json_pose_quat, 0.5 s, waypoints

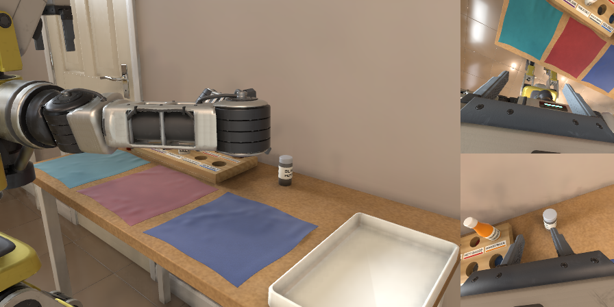R 482 -367 118, 73 -25 -64, -32 -95 0, 54. L 259 102 376, 0 0 -100, 0 -100 0, 110. Base. Camera -367 -769 426, 82 47 -33, 50 -87 0
{"right": {"position": [0.482, -0.367, 0.118], "rotation": [0.069, 0.894, -0.147, 0.417], "gripper": 0.054}, "left": {"position": [0.259, 0.102, 0.376], "rotation": [0.001, 1.000, 0.001, 0.000], "gripper": 0.110}, "base": [0.000, 0.000, 0.000]}

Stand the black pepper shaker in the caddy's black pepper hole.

{"right": {"position": [0.507, -0.414, 0.100], "rotation": [0.078, 0.891, -0.170, 0.415]}, "left": {"position": [0.260, 0.102, 0.375]}}
